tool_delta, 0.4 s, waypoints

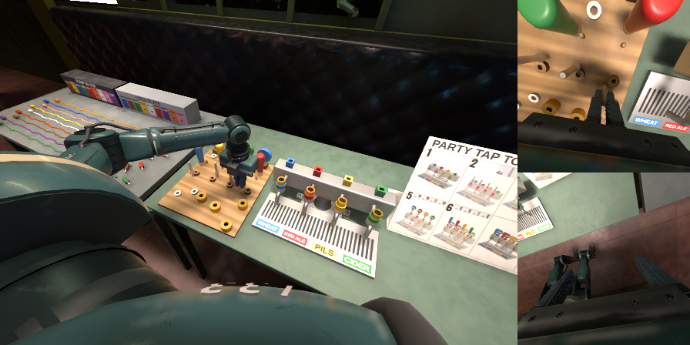R 460 201 -36, 0 100 0, 85 0 -52, 110. L -61 516 465, -1 100 0, 90 1 -44, 9. Base. Head 32 45. Camera 586, 0 71 71, 100 0 0

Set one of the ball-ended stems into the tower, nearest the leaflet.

R500500500 L501517395500500500491 E500500
